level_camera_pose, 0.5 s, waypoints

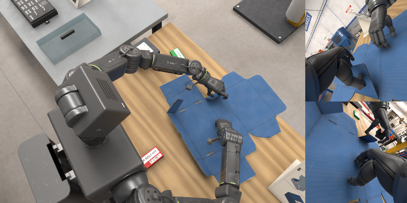R 250 1220 438, 0 100 0, 2 0 100, 45, tips 12 10 104, 18 70 105, 4 66 105, -10 68 102, -23 70 92. L 261 1180 591, 33 93 -19, -81 37 46, 29, tips 16 -11 90, 13 -69 91, 5 -37 62, -8 -34 56, -18 -33 50. Base. Camera 2034, -4 90 44, 100 4 0
R563805359500600500502500600045t500500500i500500500m500500500r500500500l500500500 L565795398533593481419537546029t500500500i500500500m500500500r500500500l500500500 B500500500

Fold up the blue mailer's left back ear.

R562809359500600501502499600030t501505500i500501500m499501501 L569802391533593482419538546032t497503500
